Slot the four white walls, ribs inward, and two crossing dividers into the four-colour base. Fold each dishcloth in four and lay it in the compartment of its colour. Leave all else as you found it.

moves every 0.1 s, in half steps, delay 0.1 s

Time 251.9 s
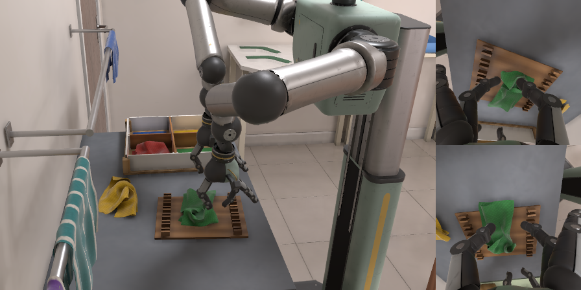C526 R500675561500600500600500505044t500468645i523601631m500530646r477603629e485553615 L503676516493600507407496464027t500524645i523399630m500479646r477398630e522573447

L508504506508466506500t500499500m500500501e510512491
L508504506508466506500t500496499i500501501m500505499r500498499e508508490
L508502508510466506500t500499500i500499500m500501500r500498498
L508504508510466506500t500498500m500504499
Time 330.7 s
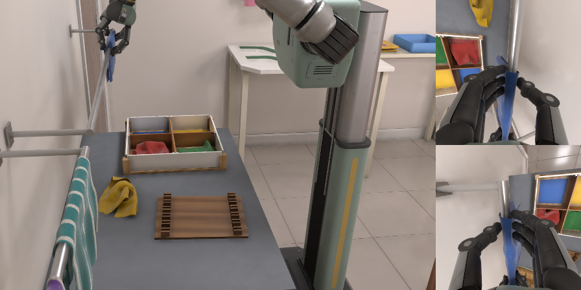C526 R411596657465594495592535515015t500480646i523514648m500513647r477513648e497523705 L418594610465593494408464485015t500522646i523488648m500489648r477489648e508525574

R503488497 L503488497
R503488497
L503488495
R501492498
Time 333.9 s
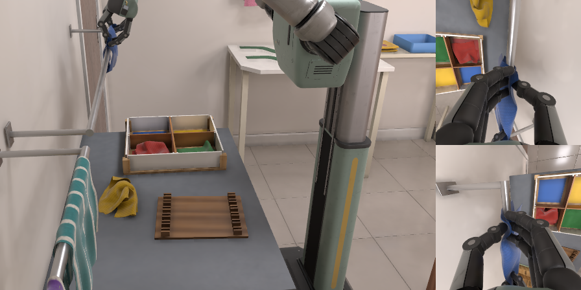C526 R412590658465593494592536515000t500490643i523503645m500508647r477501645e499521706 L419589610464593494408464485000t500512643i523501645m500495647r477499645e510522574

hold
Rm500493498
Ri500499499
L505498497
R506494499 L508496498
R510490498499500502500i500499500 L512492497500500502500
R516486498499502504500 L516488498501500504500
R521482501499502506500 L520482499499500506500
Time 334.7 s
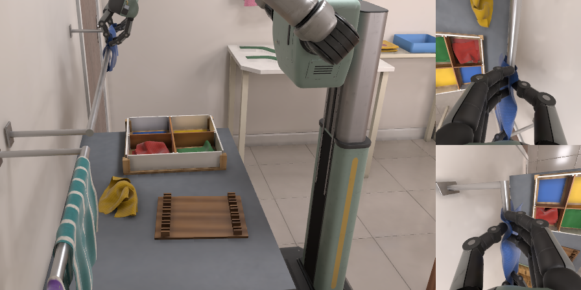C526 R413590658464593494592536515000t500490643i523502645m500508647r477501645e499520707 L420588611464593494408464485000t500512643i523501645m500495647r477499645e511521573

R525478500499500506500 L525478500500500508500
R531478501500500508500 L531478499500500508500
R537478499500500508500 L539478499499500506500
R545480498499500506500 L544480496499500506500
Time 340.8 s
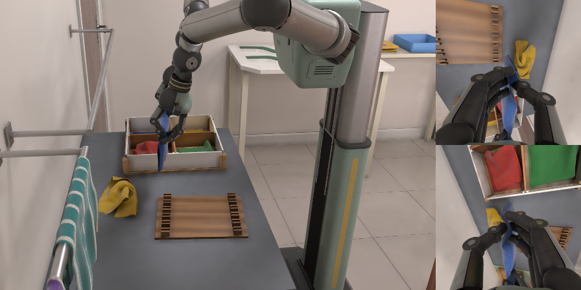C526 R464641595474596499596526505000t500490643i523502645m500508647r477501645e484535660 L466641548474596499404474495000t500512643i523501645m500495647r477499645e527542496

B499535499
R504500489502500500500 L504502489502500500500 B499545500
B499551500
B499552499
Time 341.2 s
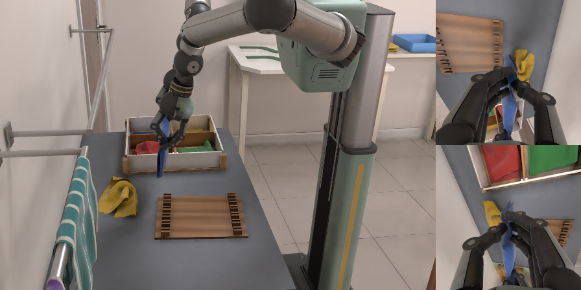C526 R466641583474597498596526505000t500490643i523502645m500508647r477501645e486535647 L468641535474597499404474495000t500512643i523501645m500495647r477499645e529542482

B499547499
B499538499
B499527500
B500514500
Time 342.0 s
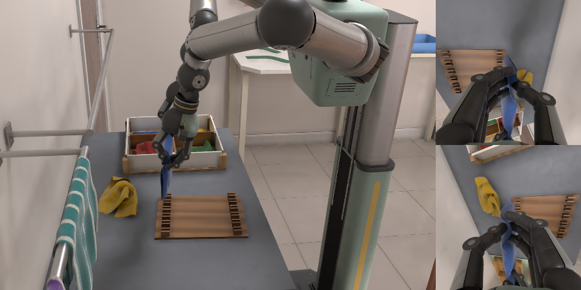C526 R471641559474597499596526504000t500490643i523502645m500508647r477501645e490535624 L472641511474597499404474495000t500512643i523501645m500495647r477499645e532541459

hold
hold
R502498501
hold
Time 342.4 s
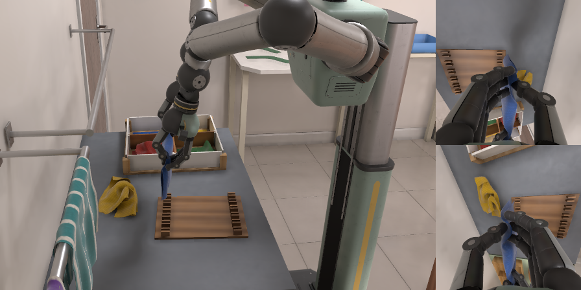C526 R471641558474597499596526504000t500490643i523502645m500508647r477501645e491535623 L473641510474597499404474495000t500512643i523501645m500495647r477499645e533542458

hold
hold
hold
R502502501 L502502500
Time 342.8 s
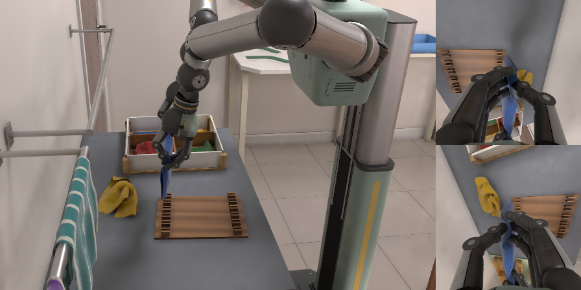C526 R471641558474597499596526504000t500490643i523502645m500508647r477501645e491535623 L472641511474597499404474495000t500512643i523501645m500495647r477499645e533542459

R502506501 L502506501
R502512501 L503512503
R503516503 L503516503
R503520503 L502518501
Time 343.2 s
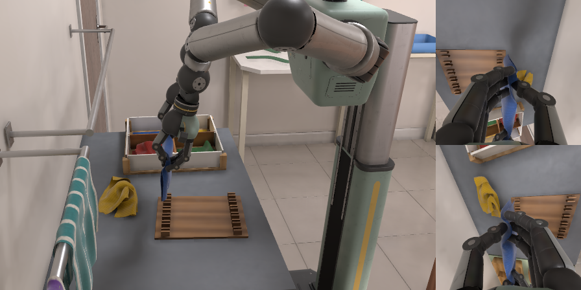C526 R471643558474597499596526504000t500490643i523502645m500508647r477501645e490536623 L472642511474597499404474495000t500512643i523501645m500495647r477499645e532543459

R503522503 L502520501
R502526501 L505524503
R502526501 L505526503
R503524503 L502524501
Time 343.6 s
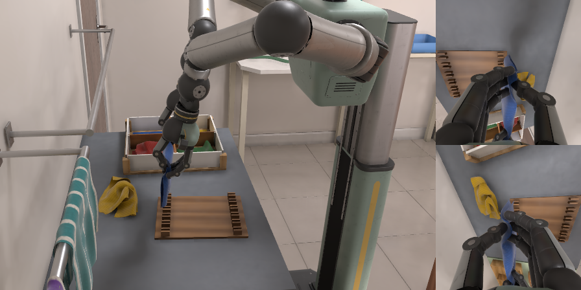C526 R471647558474597499596526504000t500490643i523502645m500508647r477501645e489539622 L473647511474597499403474495000t500512643i523501645m500495647r477499645e531545458

R503524503 L503524503e490524500
R503524503 L503522503e491528498
R503524503 L504524501e493528497
R503526503 L504524501e492526500
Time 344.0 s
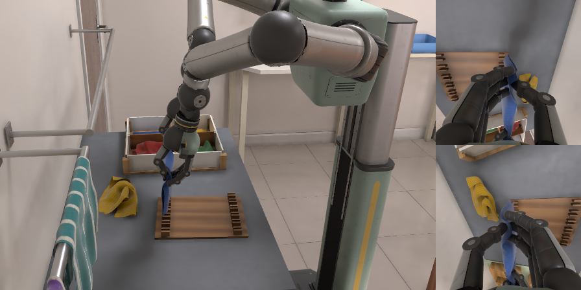C526 R471653558474597499596526504000t500490643i523502645m500508647r477501645e488543621 L473653511474597499403474495000t500512643i523501645m500495647r477499645e529550458

R502526501 L502524501
R502524501 L503524503
R505524503 L503524503
R503524503 L503524503
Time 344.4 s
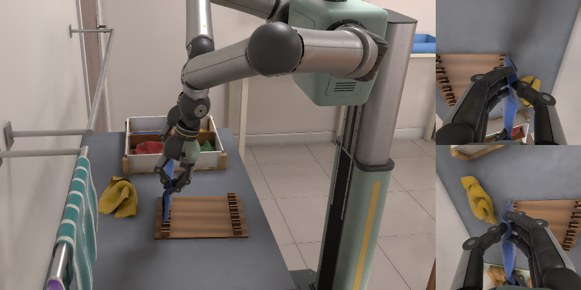C526 R471660558474597499597526505000t500490643i523502645m500508647r477501645e487547619 L473659511474597499404474495000t500512643i523501645m500495647r477499645e528555458

R503526503 L504524501
R505526503498498500500 L504524501
R505524503 L504522501
R507522504 L509522502499500502500
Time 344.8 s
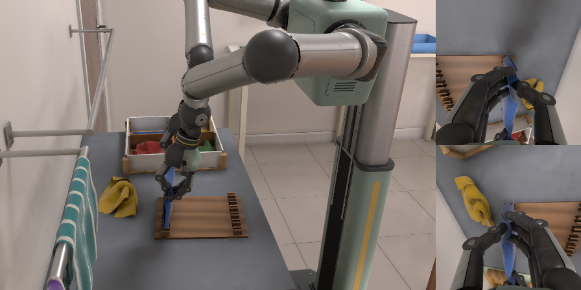C526 R472665559474597499596526505000t500490643i523502645m500508647r477501645e486551618 L473664511474597499403474495000t500512643i523501645m500495647r477499645e527558458

R509522504500500502500 L511522504
R513522503501500504500e501512485 L513520503499500502500
R517522502499500504500e502510483 L517520502501500504500
R519520502499500504500e501514487 L519520504501500504500e505528488
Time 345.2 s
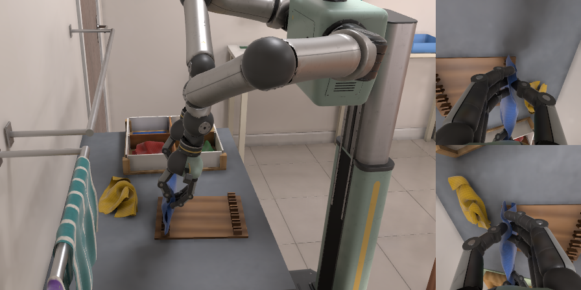C526 R473671559473596499596527505000t500490643i523502645m500508647r477501645e485554617 L475670511473596498404473495000t500512643i523501645m500495647r477499645e526561458

R521518503 L521518503499500504500e509532487
R521518503499500504500 L521518503499500504500
R521518503499500504500 L521518503499500504500
R521518501499500504500 L519516504501500504500
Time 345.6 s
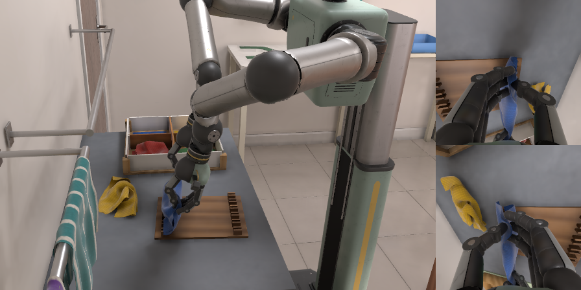C526 R477676559470595498595530505000t500490643i523502645m500508647r477501645e485557614 L479675511470595498405470495000t500512643i523501645m500495647r477499645e528567456

R519518502 L521516503501500504500
R519516504501500504500 L521516501499500504500
R521516503501500506500 L521516501499500504500
R523518503499500506500 L522518505501500504500
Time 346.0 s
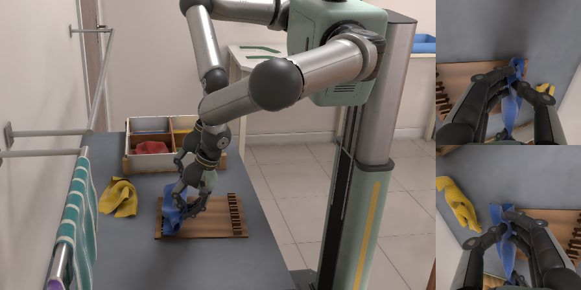C526 R481680559467595498594533505000t500490643i523502645m500508647r477501645e486561611 L483679511467594498406467495000t500512643i523501645m500495647r477499645e529570454

R523516503499500504500 L522516505499500506500e510526491
R521514503499502504500 L523514503499500506500e516528490
R521516503499502506500e500528492 L523514503501500506500e519526485
R523516503499500506500e501536494 L523514503499500506500e515524486
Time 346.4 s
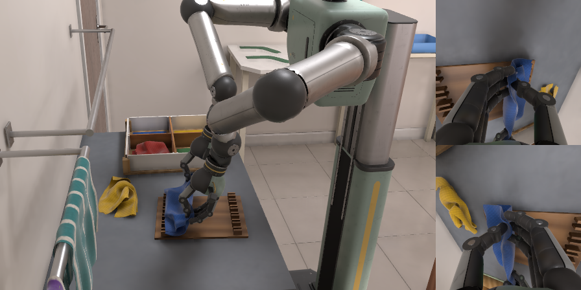C526 R485683559464593498593536505000t500490643i523502645m500508647r477501645e487564607 L487683511464593498407464495000t500512643i523501645m500495647r477499645e532575452

R523516503499500504500e501534494 L523514503499500504500e513522493
R524516505501500506500e502534491 L524514505499500504500e514526490
R524516505501500506500e504536489 L523514503499500506500e520526489
R523514503499500506500e504534491 L523514503501500506500e524524488
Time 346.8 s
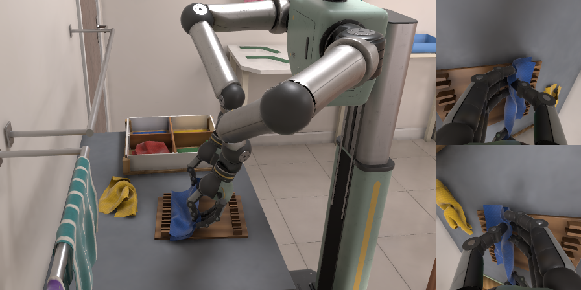C526 R490688560460592498591540505000t500490643i523502645m500508647r477501645e487572605 L492687512460592498408460496000t500512643i523501645m500495647r477499645e535580450

R523514503499500506500e506532490 L523514503501500506500e524524490
R523516503499500506500 L523514503499500506500e522524491
R523516503 L523514503499500506500
R521512501499500504500 L521512503
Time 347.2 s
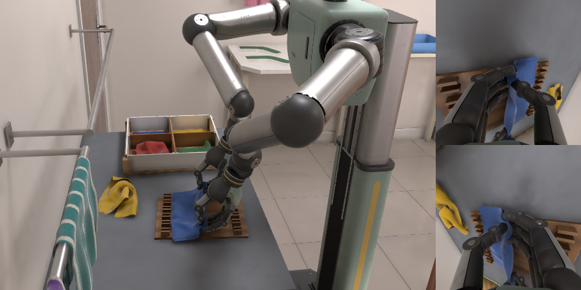C526 R495691560456590498590544505000t500490643i523502645m500508647r477501645e488579602 L497690512456590498410456495000t500512643i523501645m500495647r477499645e540585447

R517510502499500504500 L517510502499500504500e520518491
R511506504501500504500 L513506503e522520491
R509504504 L511504504500500502500e520516491
R507502503
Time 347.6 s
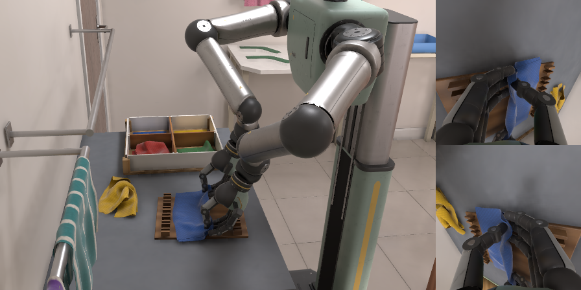C526 R498694560453588497588547505000t500490643i523502645m500508647r477501645e490582598 L500693512454589497412453496000t500512643i523501645m500495647r477499645e545589446

hold
hold
hold
R502498501 L502498501i500499500r500501500
R504496501t500501499i500504500m500498498r500505500 L504496501t500499499i500494501m500501498r500495500
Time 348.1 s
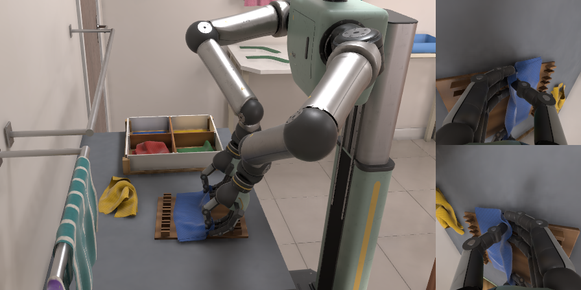C526 R499694560453588498588547505000t500490643i523502645m500508647r477501645e491582598 L500693512453588498412453495000t500512643i523501645m500495647r477499645e546590445

Rt500493501i500513501m500508499r500514501 L505496503t500506501i500484502m500491499r500486501
R505496503t500488501i500519501m500514499r500519501 L505496503t500511502i500482502m500484500r500481502
Rt500487501m500514500r500517501 L505496503t500511502i500482501m500484500r500483501
R505498503t500491501i500510501r500511501 L504496501m500490500
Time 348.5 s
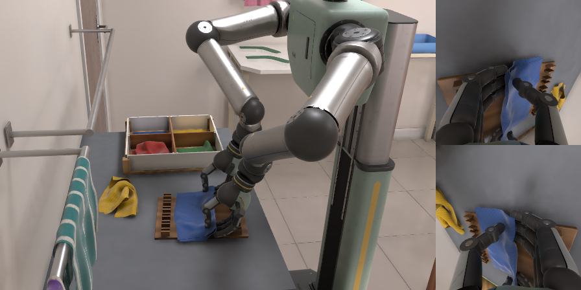C526 R500693560453588498588547505015t500483644i523515646m500516646r477514646e491582598 L501693512453588498412453495016t500518644i523487646m500485646r477485647e546590445

R507496503 L504496501
Rm500501500
R504496501 L505496503
R504498501 L505496503
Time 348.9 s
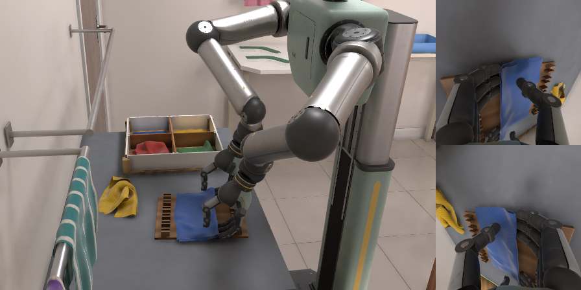C526 R500693560453588498588547505028t500477645i523522647m500522647r477522646e491582597 L502692512453588498412453495027t500524645i523478646m500478646r477478646e547590445

R505498503 L504496501
R505496503 L506496501
R507492503 L507492503
R509488502500500498500 L507488503500500498500
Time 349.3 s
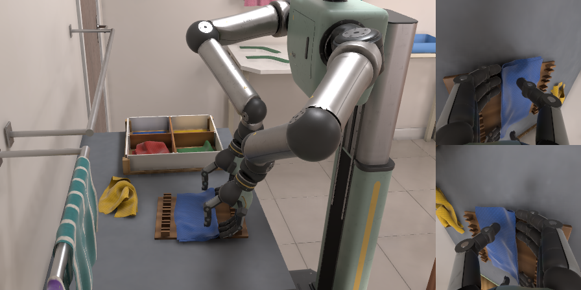C526 R501693560453588498588547505027t500476645i523522647m500521646r477522647e491582597 L502692512453588498412453495028t500524645i523478646m500478646r477478646e547590444

R509484502499500496500 L509484502499500496500
R511478502499500494500 L509478504501500494500
R513472501500500492500 L512472505500500492500
R513468501502500489500 L511468504499500488500
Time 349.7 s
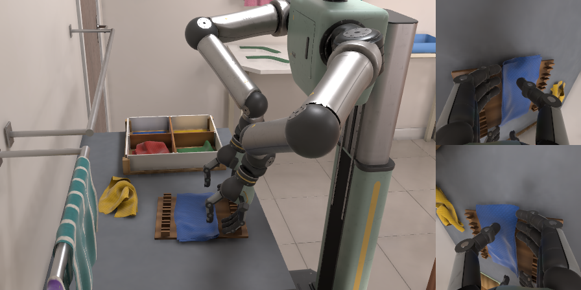C526 R503689560456590497590544505028t500476645i523522647m500522646r477522647e490580598 L504688512456590498410456495028t500524645i523478646m500478646r477478646e546588444

R508468500500500484500 L507468503500500484500
R498470500501500479500 L500470502499500480500
R494472501501500477500 L492474502498500476500
R492476502501500477500 L490478500500500475500
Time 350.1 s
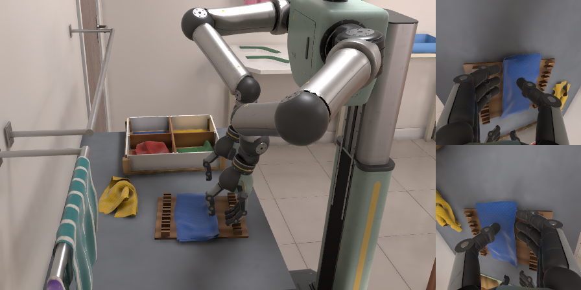C526 R504682560469595499595531505028t500476645i523522647m500522646r477522647e487574605 L506681513468595499405468495028t500524645i523478646m500478646r477478646e541583446

R492480502499500480500 L492480500501500477500
R496484501500500482500 L496484501500500482500
R496486501501500485500 L497486503499500488500
R498490500500500492500 L499490502500500492500
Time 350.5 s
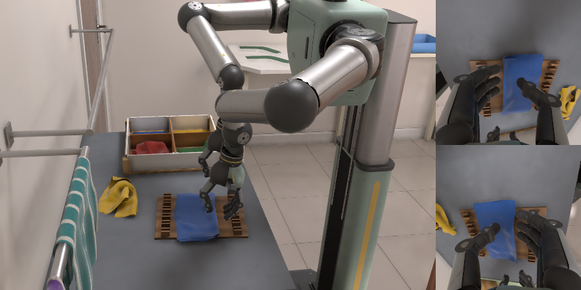C526 R503679560482598499598518505028t500476645i523522647m500522646r477522647e484571615 L504678512482598499402482495028t500524645i523478646m500478646r477478646e536578449

hold
hold
hold
Lt500502501i500496501m500497501r500496502
R501498504 Lt500515504i500483503m500485504r500481504
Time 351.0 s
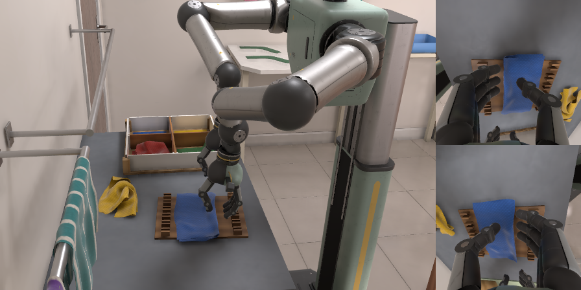C526 R502678560486599499599514505028t500476645i523522647m500522646r477522647e483571617 L504677512486599500401486495028t500524645i523478646m500478646r477478646e535577450

Lt500530505i500455501m500466505r500455501
Lt500543500i500432488m500456500r500433487
Lt500540496i500439480m500463496r500440480
Lm500478495
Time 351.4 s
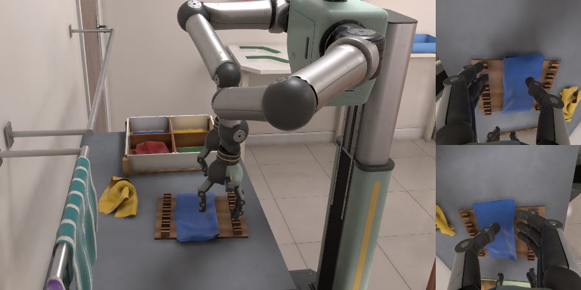C526 R502678560486599499599514505028t500476645i523522647m500522646r477522647e483571617 L504677512486599500401486495083t500548650i523436649m500448652r477436649e535577450

Li500486489r500484488
Li500493494
Lr500497497
Rt500497501i500504501m500503501r500504501 Lr500498498
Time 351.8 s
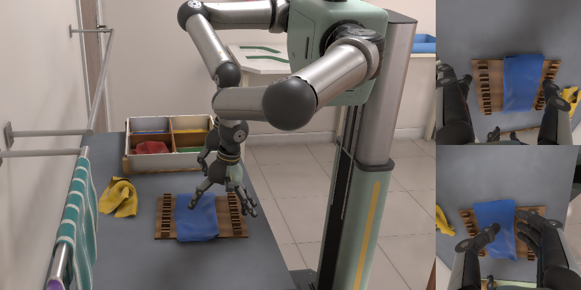C526 R502678560486599499599514505028t500476645i523522647m500522646r477522647e483571617 L504677512486599500401486495126t500574646i523403634m500427647r477401632e535577450

Rt500485505i500519503m500515504r500517503
Rt500470505i500546501m500534504r500545501 Li500496496
Rt500457501i500568487m500544500r500568487
Rt500460496i500560480m500538496r500561480 Lr500497498
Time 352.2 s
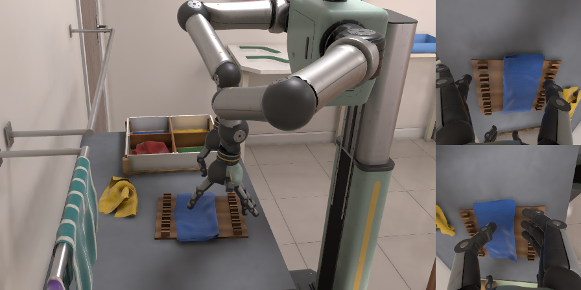C526 R502678560486599499599514505054t500464649i523541650m500536651r477540650e483571617 L504677512486599500401486495126t500575645i523400632m500426647r477402633e535577450

Li500497498
Rr500516489 Lr500496496
Ri500507495m500503499r500507495 Lr500497497
hold
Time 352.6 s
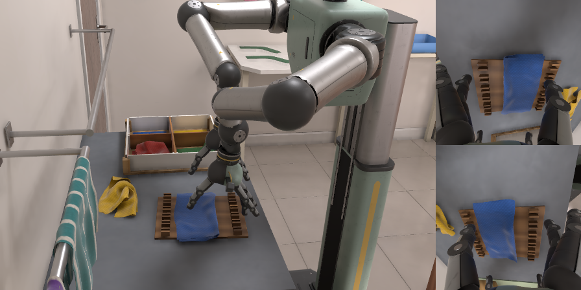C526 R502678560486599499599514505126t500429647i523598633m500572647r477598633e483571617 L504677512486599500401486495126t500576645i523399631m500426647r477400632e535577450

R498500500500498498500t500502499m500497500 L503498503500498500500t500496500m500503500
R493498497500492498500t500506500m500493500 L503498505500492500500t500492500m500507500
R489498496498486499500t500509500m500490500 L504498509501486498500t500490500m500509500
R484498494497480497500t500510499m500490499 L505496511503482497500t500489500m500510500
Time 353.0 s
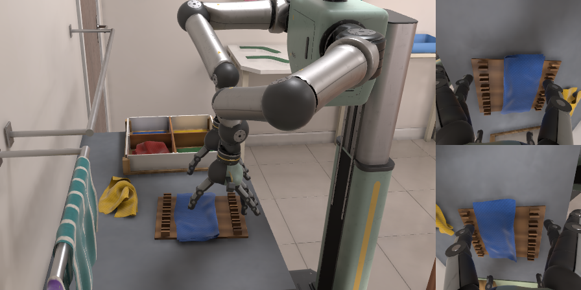C526 R502678560487599499599513506126t500427645i523602630m500572647r477602630e483571618 L504677513486599500401486493126t500573645i523397629m500428647r477398629e535577450

R479498491499476494500t500509499m500490499 L507496513506476499500t500491500m500510500
R474496488498470492500t500508500m500490500 L508496515506470499500t500492500m500511500e495498503
R472496486496466493500t500506500m500489500 L510496516507468496500t500494500m500510500e495498503
R468496485496466493500t500506500m500489500 L509496519507466496500t500494500m500511500e493500506
